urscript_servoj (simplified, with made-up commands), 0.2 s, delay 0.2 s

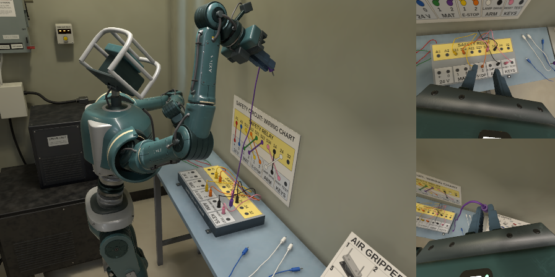R joints 148 59 -70 76 85 -113 -16, 373 -423 1585, 81 -1 -58, 30 -84 45, 13. L joints 88 20 -77 133 61 -101 87, 361 1 1144, 54 -19 -82, -33 -94 -1, 36. Torso joints 490. Base. Camera -130 -1184 1774, 37 83 -42, 92 -39 3
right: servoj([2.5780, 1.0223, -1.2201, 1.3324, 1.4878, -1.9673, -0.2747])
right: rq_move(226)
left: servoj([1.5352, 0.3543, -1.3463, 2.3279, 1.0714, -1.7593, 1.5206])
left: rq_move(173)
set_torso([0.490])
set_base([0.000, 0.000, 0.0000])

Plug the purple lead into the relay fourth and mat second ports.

right: servoj([2.5963, 0.9838, -1.2066, 1.2756, 1.4713, -1.9726, -0.2515])
right: rq_move(254)
set_base([0.000, 0.000, -0.0001])
